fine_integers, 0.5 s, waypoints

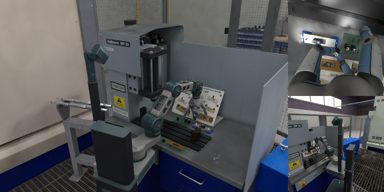R 666 -218 92, -1 0 -100, 74 68 0, 10, tips 0 -15 156, 97 0 156, 0 14 156, -98 0 155. Base. Camera -967 -645 1034, 80 43 -42, 46 -89 -4
66619,-21840,9227,-12590,-28718,0,965,0,-1469,15597,9742,0,15569,0,1396,15613,-9797,0,15524,0,0,0

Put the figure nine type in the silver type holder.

65251,-26796,7628,-23897,-20301,14,0,0,-474,15086,9718,0,15579,0,-209,14699,-9734,0,15552,0,0,-3
